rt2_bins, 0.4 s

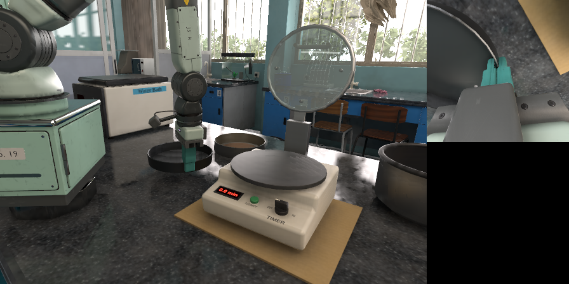R 342 55 65, -2 6 -100, 34 -94 -7, 5. Camera 368 -636 355, 6 95 -31, 100 -6 1

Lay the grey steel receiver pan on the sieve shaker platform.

0 128 128 133 128 128 128 255
